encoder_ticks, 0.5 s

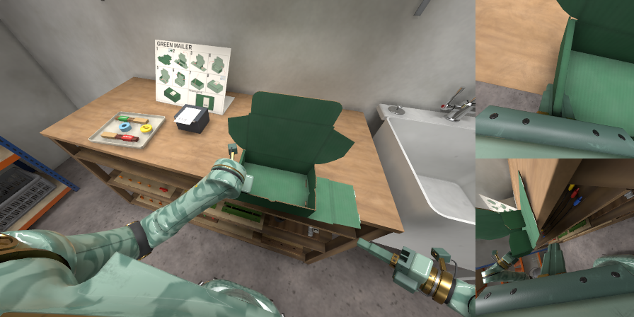R joints -15 28 21 110 118 -82 27, 377 -294 785, 48 76 -44, -8 -46 -88, 0. L joints 26 14 -41 126 47 -135 92, 453 110 825, 53 4 -85, 2 -100 -4, 9. Torso joints 266. Base. Head 17 50. Camera 169 22 1296, 62 19 -77, 29 -96 0
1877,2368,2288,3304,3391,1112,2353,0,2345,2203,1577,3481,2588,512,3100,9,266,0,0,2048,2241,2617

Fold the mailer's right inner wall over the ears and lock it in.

1959,2331,2257,3254,3352,1117,2302,0,2348,2200,1568,3473,2582,501,3098,0,266,0,0,2048,2240,2617
